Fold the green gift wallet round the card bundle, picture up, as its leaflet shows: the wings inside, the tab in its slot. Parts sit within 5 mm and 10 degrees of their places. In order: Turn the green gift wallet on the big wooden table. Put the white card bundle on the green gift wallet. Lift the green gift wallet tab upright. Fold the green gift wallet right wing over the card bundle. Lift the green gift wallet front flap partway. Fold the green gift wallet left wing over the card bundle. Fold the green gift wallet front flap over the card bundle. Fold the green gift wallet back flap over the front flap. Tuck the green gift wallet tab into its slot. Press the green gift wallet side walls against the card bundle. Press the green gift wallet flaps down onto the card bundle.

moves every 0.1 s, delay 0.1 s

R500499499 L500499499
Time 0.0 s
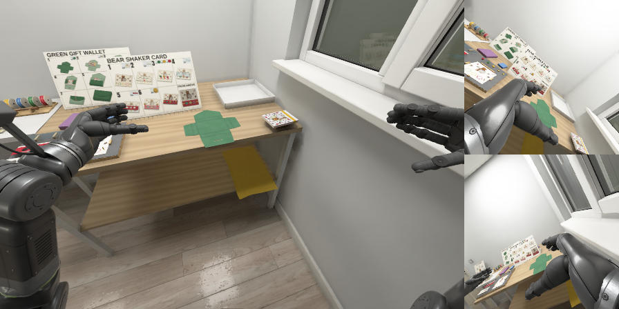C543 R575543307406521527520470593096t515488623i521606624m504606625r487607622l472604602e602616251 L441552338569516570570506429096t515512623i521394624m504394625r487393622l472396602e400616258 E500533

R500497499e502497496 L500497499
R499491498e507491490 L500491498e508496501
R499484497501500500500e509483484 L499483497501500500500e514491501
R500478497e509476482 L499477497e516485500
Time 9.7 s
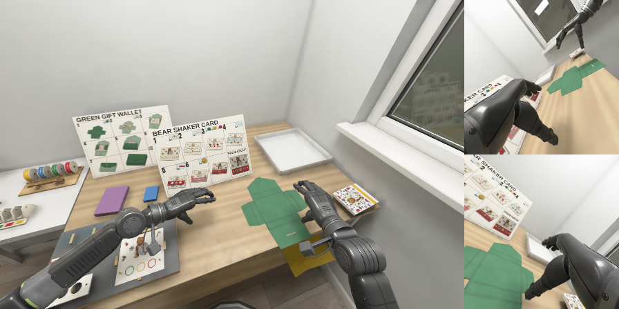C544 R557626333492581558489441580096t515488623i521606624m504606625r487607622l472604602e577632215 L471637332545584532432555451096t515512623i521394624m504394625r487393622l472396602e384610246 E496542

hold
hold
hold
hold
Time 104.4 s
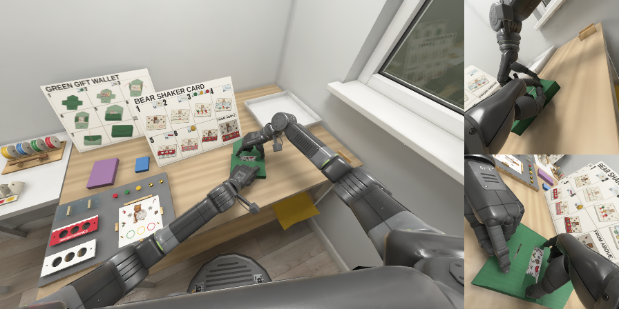C552 R521649367500600500401500516067t516492623i515604624m506544574r490540566l479539559e583601299 L518656341522591536452542423000t533422594i529393622m505460564r490463558l478463554e432628259 E493550

Li498508502
hold
Li498508502
Rt499501500 Li498507502
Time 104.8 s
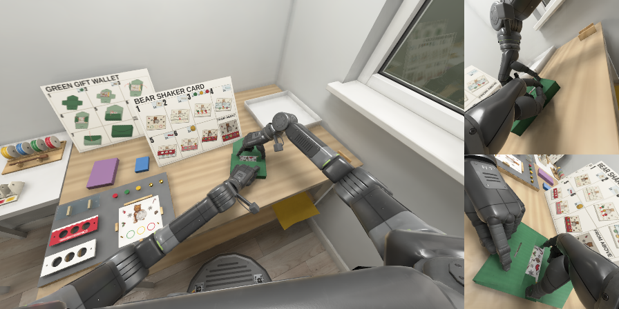C552 R521649367500600500401500516067t516492623i515604624m506544574r490540566l479539559e583601299 L518656341522591536452542423000t533422594i529393622m505460564r490463558l478463554e432628259 E493550

hold
Li498507502
Rt498501500 Li498506502
hold
Li498505502
hold
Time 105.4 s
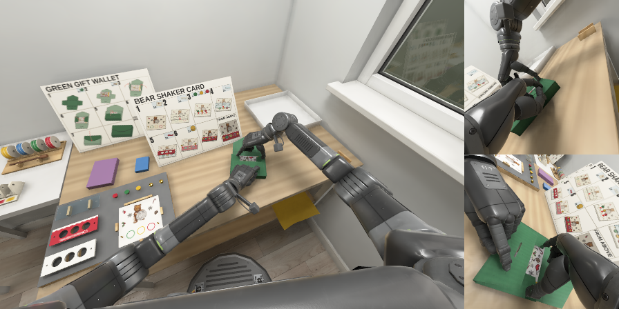C552 R521649367500600500401500516067t516492623i515604624m506544574r490540566l479539559e583601299 L518656340522591535452542423000t533422594i529393622m505460564r490463558l478463554e432628259 E493550

Li498505502
Li499504502
Li499504501
R500501500
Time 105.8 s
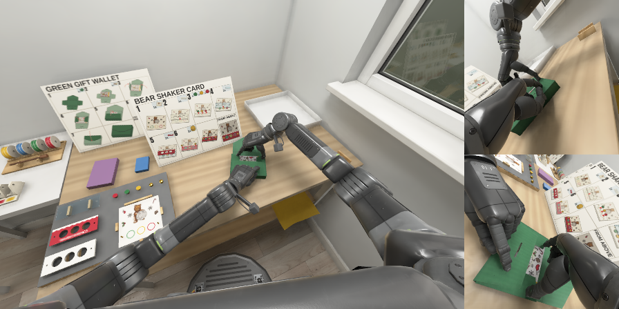C552 R521649367500600500401500516067t516492623i515604624m506544574r490540566l479539559e583601299 L518656340522591535452542423000t533422594i529391622m505460564r490463558l478463554e432628259 E493550

hold
Li499504501
hold
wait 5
Li498504502
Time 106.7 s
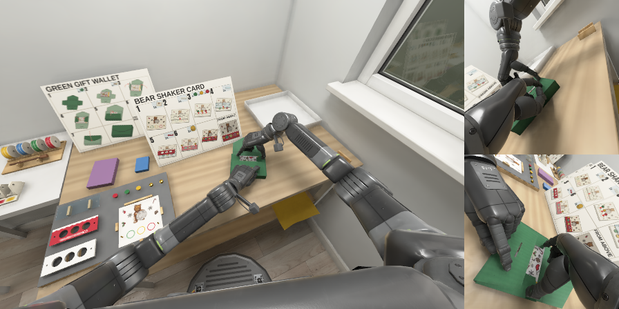C552 R522649367500600500401500517067t516492623i515604624m506544574r490540566l479539559e583601299 L518657340522591535452541423000t533422594i529391621m505460564r490463558l478463554e432628259 E493550

hold
hold
Li499504502
hold
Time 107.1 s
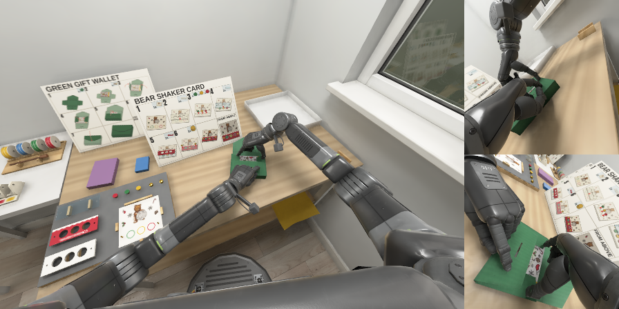C552 R522649367500600500401500517067t516492623i515604624m506544574r490540566l479539559e583601299 L518657340522591535452542423000t533422594i528390622m505460564r490463558l478463554e432628259 E493550

hold
Li499504501
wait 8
Li500504501
hold
hold
hold
hold
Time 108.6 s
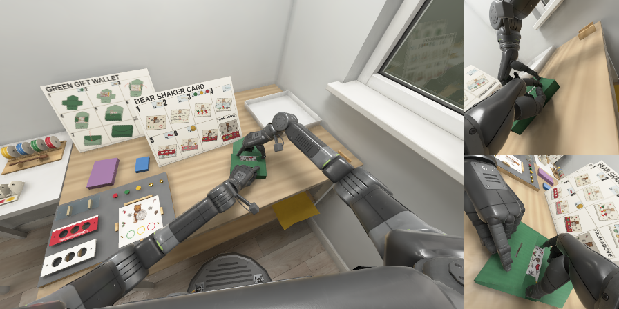C552 R522649367500600500401500517067t516492623i515604624m506544574r490540566l479539559e583601299 L518657340522591535452541423000t533422594i529390621m505460564r490463558l478463554e432628259 E493550

hold
hold
Li499505502
hold
hold
Li498505502
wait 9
Li499504502
hold
hold
Li500504501
hold
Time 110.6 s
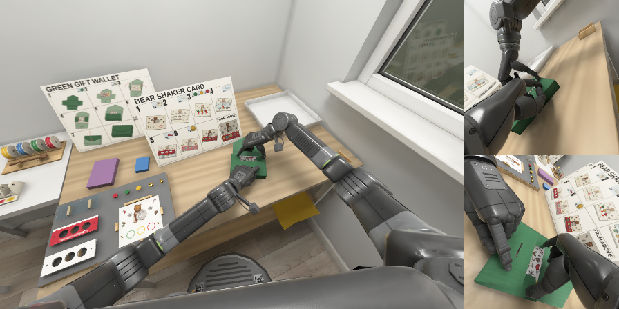C552 R522649367500600500401500517067t516492623i515604624m506544574r490540566l479539559e583601299 L518657340522591535452542423000t533422594i528390622m505460564r490463558l478463554e432628259 E493550

Li500503501
Li499504501
hold
hold
hold
Li499505502
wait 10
Rt498501500
hold
hold
hold
hold
hold
hold
hold
R500489499 L499504499
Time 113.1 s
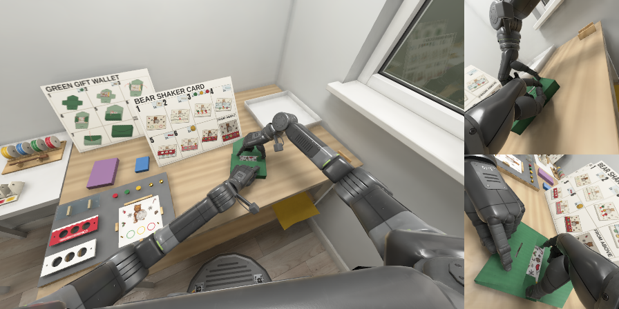C552 R522649367500600500401500517067t516492623i515604624m506544574r490540566l479539559e583601299 L518657340522591535452541423000t533422594i529390621m505460564r490463558l478463554e432628259 E493550

R500479500500501501500 L499505499
R502474503499505500500t500498501 L498505499
R505480504498510498500t501496501
R508487506497515497500t501496500
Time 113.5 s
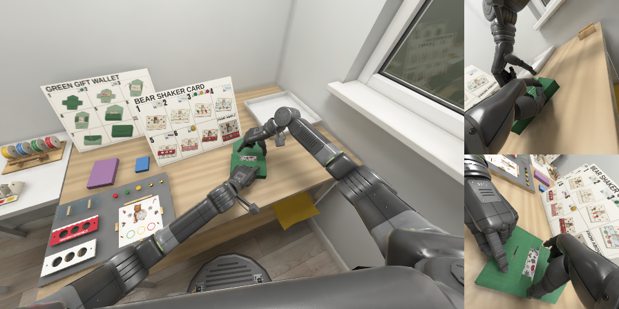C552 R522642368500600499402500521068t514491623i515604624m506544574r490540566l479539559e585600300 L518657340522591536452542423000t533422594i528389621m505460564r490463558l478463554e432628258 E493550

R510493508497518496500 Li499507502
R509497508496518496500
R509498508496518496500 Li499507503
R509498508496519496500
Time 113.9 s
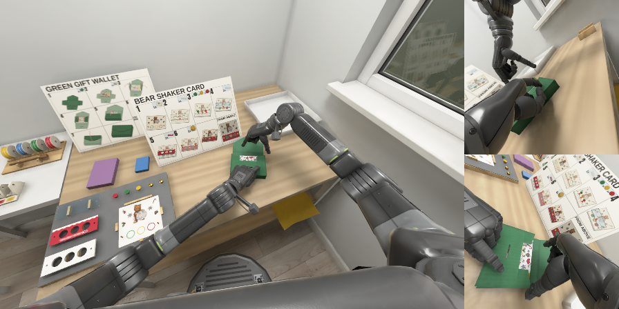C552 R526640371504600494410507544071t515488623i515604624m506544574r490540566l479539559e587598300 L518657340522591536452542423000t533422594i528389621m505460564r490463558l478463554e432628258 E493550

R510497508497519495500 Li500508503
R510497508497519495500
R510497508497519496500
R510497508497519496500e501494504
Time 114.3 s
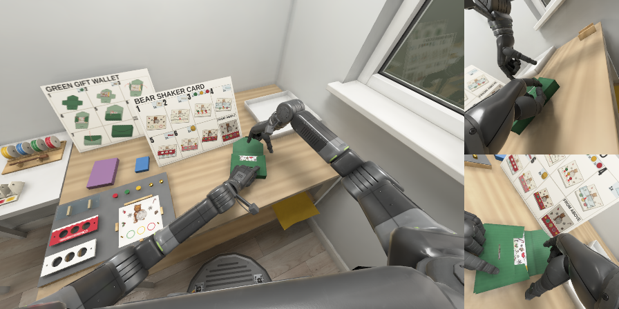C552 R531639374508599487426515566071t515488623i515604624m506544574r490540566l479539559e588597301 L518657340523591536452542423000t533422594i529389621m505460564r490463558l478463554e432628258 E493550

R509498508497518496500 Li499508503
R510498508496518495500
R510497508496519496500
R510497508497519496500 Li499509503
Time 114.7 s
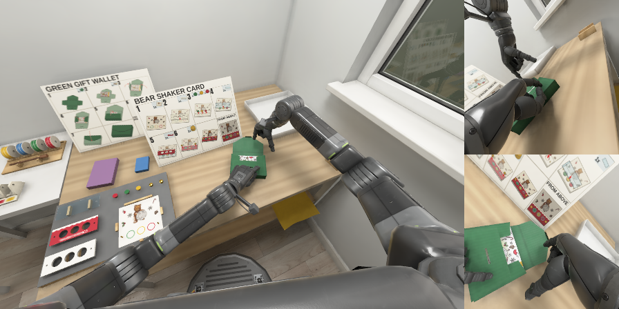C552 R535638377509597479447522582071t515488623i515604624m506544574r490540566l479539559e587595302 L518657340523591536452542423000t533422594i529389621m505460564r490463558l478463554e432628258 E493550

R510499507497518496500
R508507507497516496500
R507517505497513496500
R503528502
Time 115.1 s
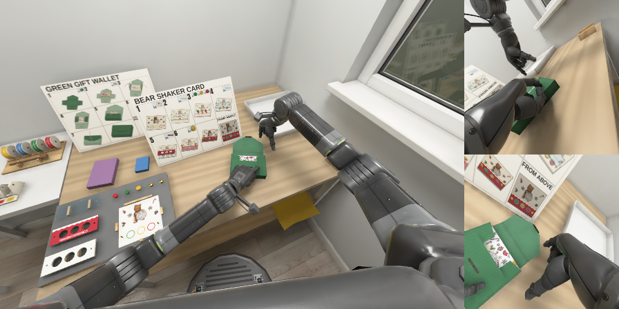C552 R539640380508596473469528591071t515488623i515604624m506544574r490540566l479539559e585593304 L518657340523591536452542423000t533422594i529390621m505460564r490463558l478463554e432628258 E493550

R501532498500502499500
R499522487 Li499509503
R499510478
R498502473
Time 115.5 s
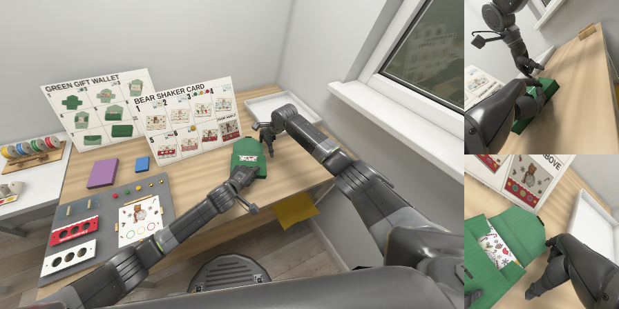C552 R540650377508596472474529592073t515488623i514608623m506544574r490540566l479539559e583597302 L518657340523591536452543423000t533422594i529390621m505460564r490463558l478463554e432628258 E493550

R497501472i502496502
R497499474i504492504 L498505500
R497498478i505488506 Li498505501
R497497480i507484507 Li498504501
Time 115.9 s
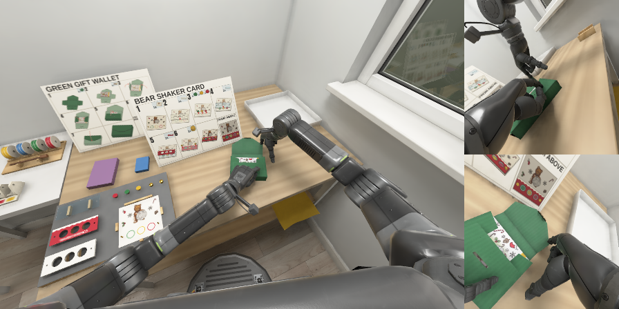C552 R540648370508597475475526593077t515488623i511616618m506544574r490540566l479539559e589600297 L518657340523590536452543423000t533422594i530393622m505460564r490463558l478463554e432628258 E493550

R497496481i507482508
R497496482i508483507 Li498504501
R498487490
R498483494i502497501
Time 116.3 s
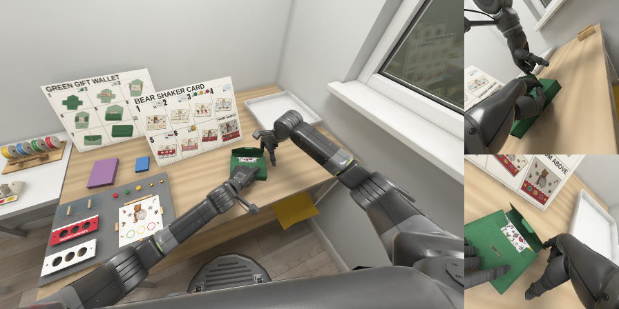C552 R539645364508596473474528592069t515488623i517600626m506544574r490540566l479539559e593600295 L519657340523590536452543423000t533422594i529393622m505460564r490463558l478463554e432628258 E493550

R499481496i501498500e505491504 Li497505502
R499485492i501500500
R499492486500500500500i500502500
R499501483503500501500i499503499 Li497504502
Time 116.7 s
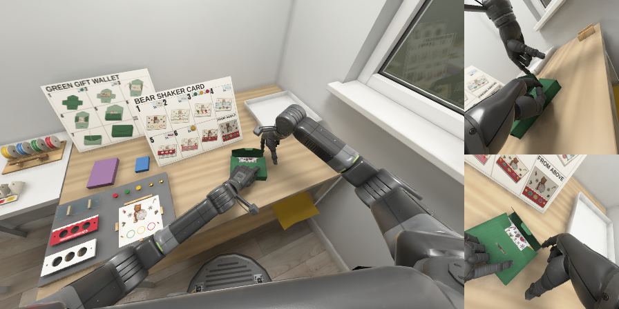C552 R539639361508596473473529592069t515488623i519601626m506544574r490540566l479539559e595598296 L519657340523590536452543423000t533422594i529393622m505460564r490463558l478463554e432628258 E493550

R499508483507500502500 Li498503501
R499513486510500503500i498502499 Li498502501
R500513489510500503500i498503499 Li498502501
R500512492510500503500i498504498
